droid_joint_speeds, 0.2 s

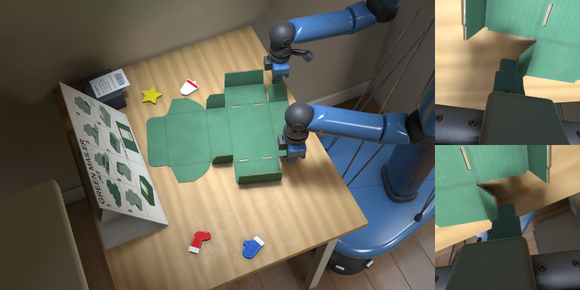R joints -12 -6 102 0 -96 12, 392 -149 62, 0 0 -100, 0 -100 0, 0. L joints -14 -5 102 0 -97 13, 395 141 62, 0 0 -100, 0 -100 0, 0. Torso joints 766. Base. Camera 656 898 1468, -3 -51 -86, -99 11 -3

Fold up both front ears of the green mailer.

[-0.34, 0.09, 0.00, 0.07, -0.09, 0.35, 1.00, -0.32, 0.07, 0.02, 0.09, -0.05, 0.32, 1.00, 0.000, 0.000, 0.000, 0.00]
